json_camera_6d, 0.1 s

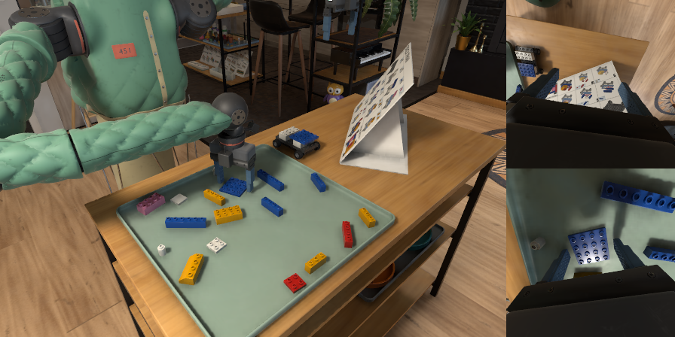R -49 38 913, 3 83 55, 89 23 -40, 81. L 291 -456 1140, 3 83 55, 82 -34 47, 110. Base. Camera 558, -3 -83 -55
{"right": {"position": [-0.049, 0.038, 0.913], "rotation": [0.459, -0.505, 0.731, 0.888, 0.229, -0.399], "gripper": 0.081}, "left": {"position": [0.291, -0.456, 1.140], "rotation": [-0.574, -0.439, 0.691, 0.818, -0.337, 0.466], "gripper": 0.110}, "base": [0.000, 0.000, 0.000]}

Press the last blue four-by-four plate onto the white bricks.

{"right": {"position": [-0.049, 0.042, 0.917], "rotation": [0.459, -0.504, 0.731, 0.888, 0.228, -0.400], "gripper": 0.081}, "left": {"position": [0.290, -0.457, 1.140], "rotation": [-0.574, -0.438, 0.692, 0.818, -0.338, 0.465], "gripper": 0.110}, "base": [0.000, 0.000, 0.000]}
